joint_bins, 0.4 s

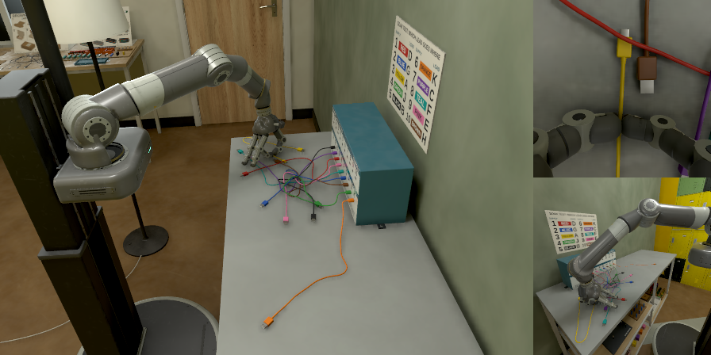R joints -33 77 35 60 145 -76 60, 544 477 5, 14 -22 -97, -78 -62 3, 0, tips 0 -13 158, 30 125 157, 0 8 160, -30 123 158. Torso joints 890. Base. Camera 510 -1015 893, 0 83 -55, 100 -4 -5

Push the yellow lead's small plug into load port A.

128 128 128 128 128 128 128 0 128 130 128 128 128 128 128 124 127 128 128 128 128 128 128 128
